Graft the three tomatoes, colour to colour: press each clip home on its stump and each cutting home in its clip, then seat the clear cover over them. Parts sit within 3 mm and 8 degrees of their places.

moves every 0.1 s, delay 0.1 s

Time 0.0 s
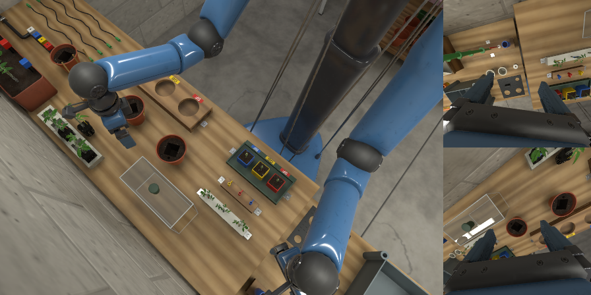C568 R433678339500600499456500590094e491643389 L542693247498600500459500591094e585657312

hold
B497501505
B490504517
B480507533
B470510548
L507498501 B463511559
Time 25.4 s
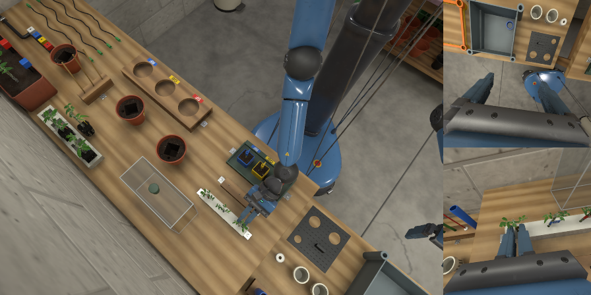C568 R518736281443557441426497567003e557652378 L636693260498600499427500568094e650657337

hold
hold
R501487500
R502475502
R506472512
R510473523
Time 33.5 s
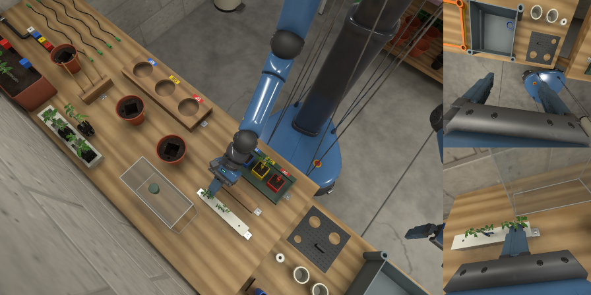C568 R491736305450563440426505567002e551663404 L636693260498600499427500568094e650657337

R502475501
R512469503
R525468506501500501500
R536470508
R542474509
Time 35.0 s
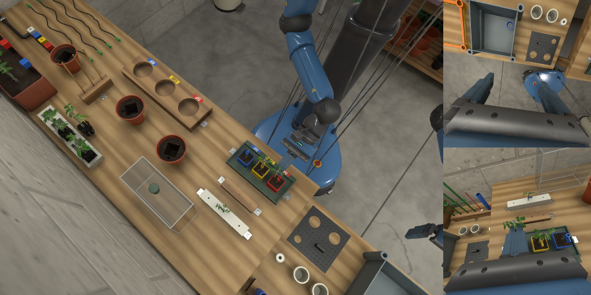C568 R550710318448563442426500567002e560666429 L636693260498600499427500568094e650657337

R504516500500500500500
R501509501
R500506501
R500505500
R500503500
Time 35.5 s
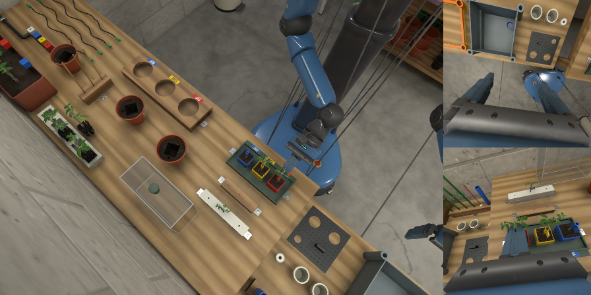C568 R551717318448563442426500567002e561666427 L636693260498600499427500568094e650657337

hold
hold
hold
R500505500
R500509500
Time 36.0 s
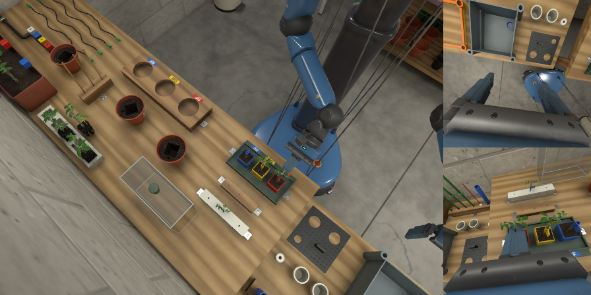C568 R551718318448563442426500567002e561666427 L636693260498600499427500568094e650657337

R500511500
R500514500
R500514500
R499514501
hold
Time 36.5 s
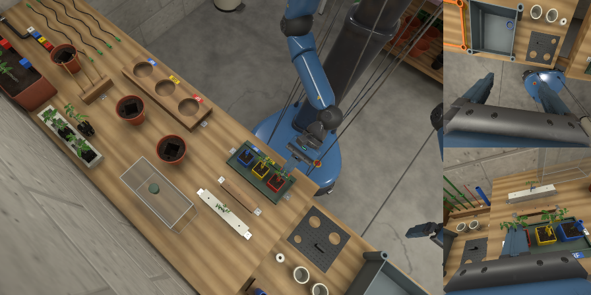C568 R552719318446559440426501567002e561666427 L636693261498600499427500568094e650656337

hold
R499508501504500497510
R499503501
R499502500
hold
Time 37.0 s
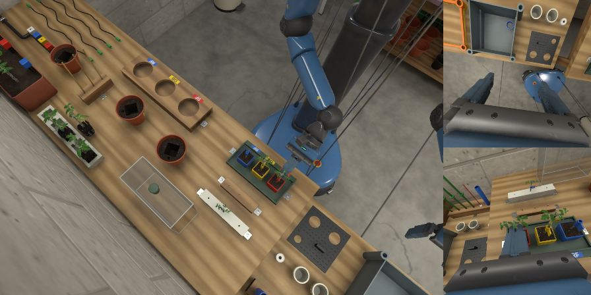C568 R551720318447561442426500568002e561666427 L636693260498600499427500568094e650657337

hold
hold
hold
R499500500
hold
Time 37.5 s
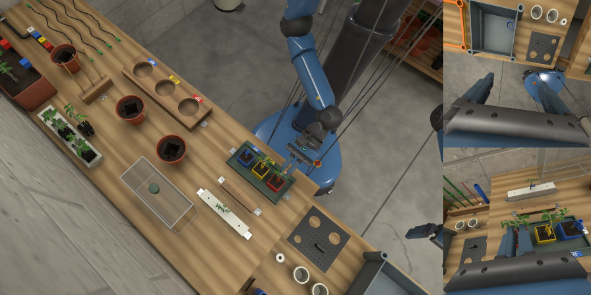C568 R551720318448563442426500567012e561666427 L636693260498600499427500568094e650657337

hold
hold
R506492508
R513483515
R513476517
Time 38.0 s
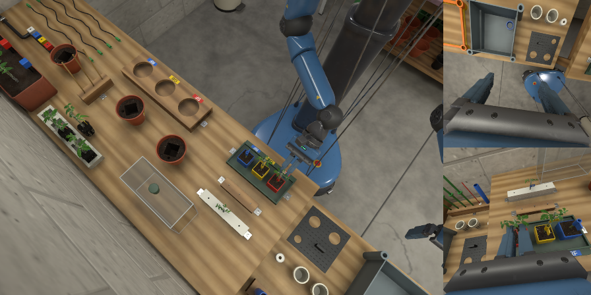C568 R553717320448563442426500567012e560666430 L636693260498600499427500568094e650657337

R507472514
R493474505
R478477494
R467484484
R460491478501500500500
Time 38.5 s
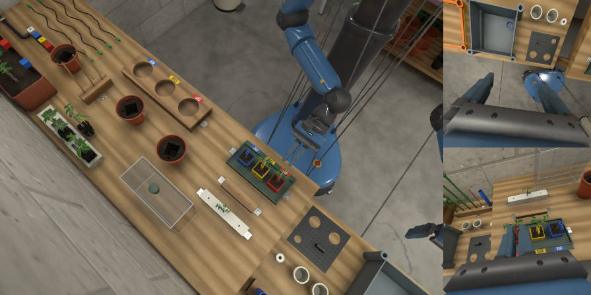C568 R550704323448563442426500567012e559666433 L636693261498600499427500568094e650657337

R458497476
R458502476
R460509476
R461514476500500500500
R463520477
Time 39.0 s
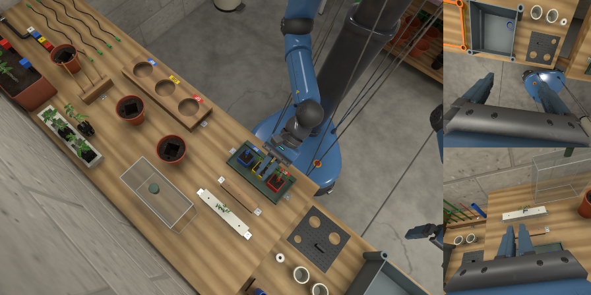C568 R527705309448564443426500567012e561666421 L636693260498600499427500568094e650657337

R466526479
R473534482
R479539486
R487537492500500499500
R495530497
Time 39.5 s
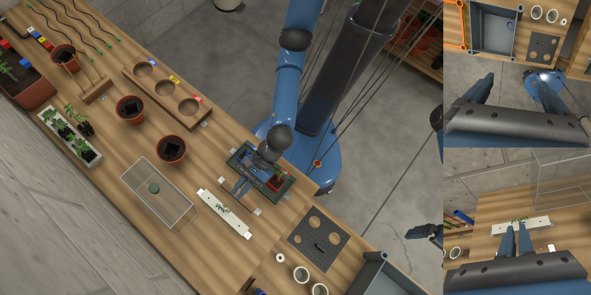C568 R511722299448564443426500567012e557664408 L636693260498600499427500568094e650657337

R499518500
hold
hold
hold
hold
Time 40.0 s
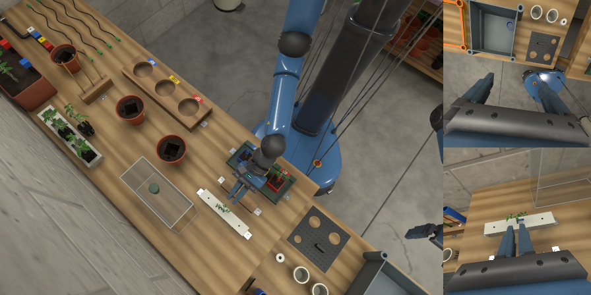C568 R510728299448564443426500567012e557664406 L636693260498600499427500568094e650657337

hold
R493508494499500498500
R487516488498500497500
R487515487
R491511490500499499500
R495507493
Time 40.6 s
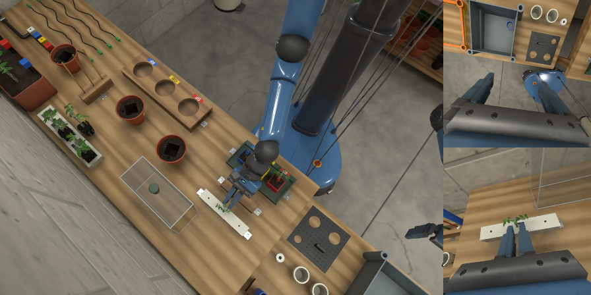C568 R505735294451565442426504567012e553661397 L636693260498600499427500568094e650657337

R498503497
hold
hold
R500500501500501500488
hold
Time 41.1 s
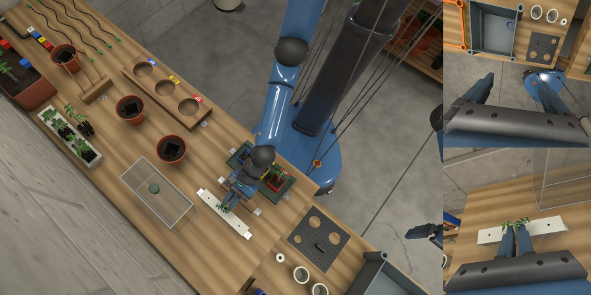C568 R505735293451565442426504567012e553660395 L636693260498600499427500568094e650657337

hold
hold
hold
hold
hold
hold
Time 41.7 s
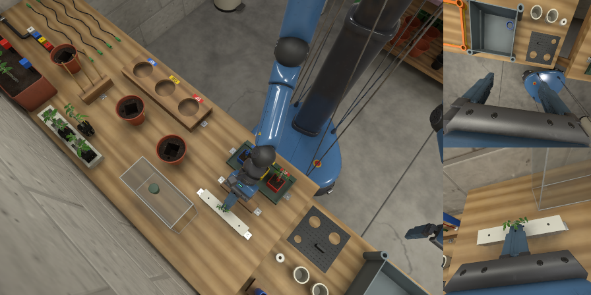C568 R505736293451565442426504567002e553660395 L636693260498600499427500568094e650657337

R500486501
R501472503
R505464513
R510462524501500500500
R514466534
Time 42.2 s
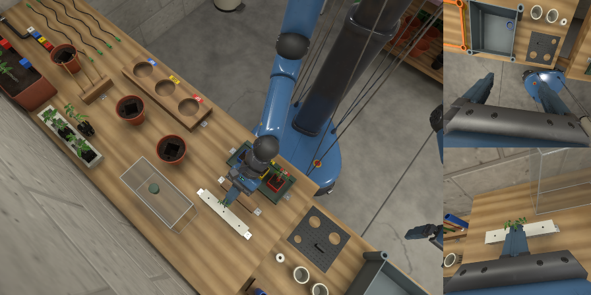C568 R507721299451565443426503567002e556664408 L636693260498600499427499568094e650657337

R517472540501500501500
R519479544
R520484546501500501500
R520489547
R521493548
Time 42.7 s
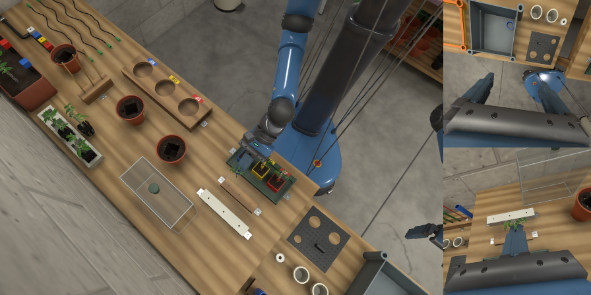C568 R519709326450566443426501567002e563665434 L636693260498600499427499568094e650657337

R520499547501501501500
R518506542
R512514528
R505518514
R502514504501500500500
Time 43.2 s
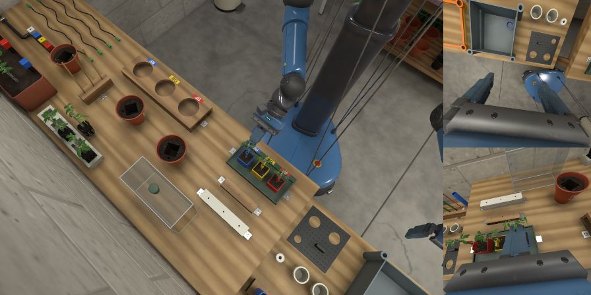C568 R525715342449566445426500568002e564662452 L636693261498600499427500568094e650657337

R500508500
R500506500
R500505500
R500503500
hold
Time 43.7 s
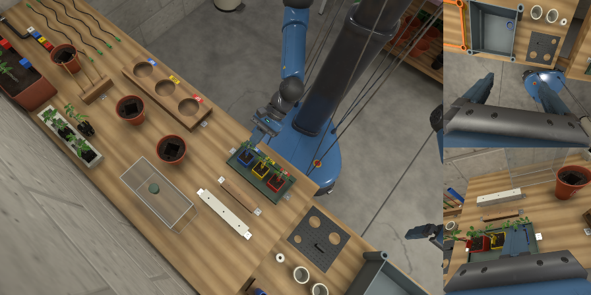C568 R525718342449566445426500568002e564662452 L636693260498600499427500568094e650657337

R500500500
hold
R500501500
R500504500
R500508500
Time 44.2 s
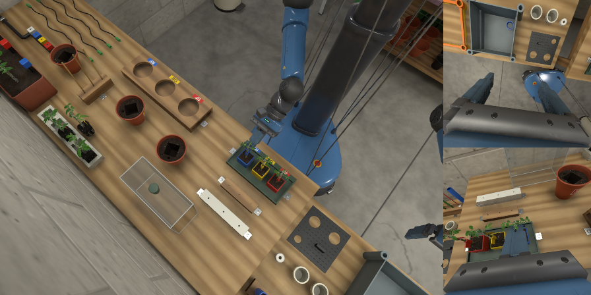C568 R525719342449566445426500568002e564662451 L636693260498600499427500568094e650657337

R500511500
R501514501
R500515501
hold
hold
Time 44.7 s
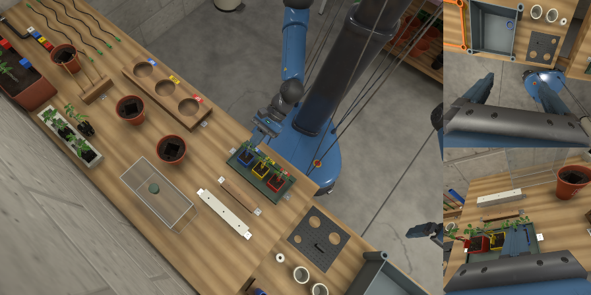C568 R525720341448563443426500568003e564662451 L636693261498600499427500568094e650656337

hold
R500507502503500497510
R500502502
R500501501
hold
